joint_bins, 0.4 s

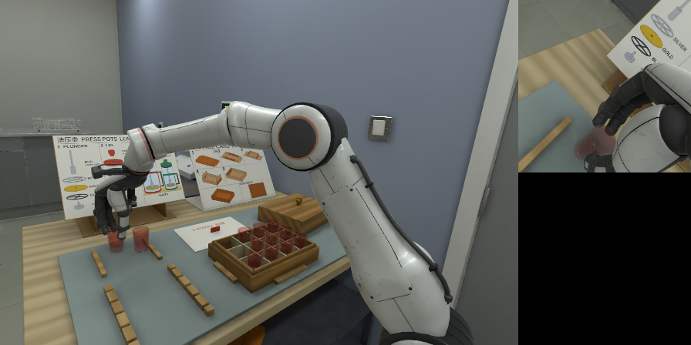R joints -16 30 74 -14 46 -9, 778 224 924, 0 0 -100, 97 24 0, 38, tips 22 36 177, 34 95 179, 9 96 178, -14 57 94, -31 55 85. Torso joints 370. Base. Camera 4 405 1278, 71 -66 -23, -67 -74 6

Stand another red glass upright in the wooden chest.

128 126 123 126 136 125 40 128 134 127 128 123 127 128 128 127 128 128 125 128 129 125 128 128 128 128
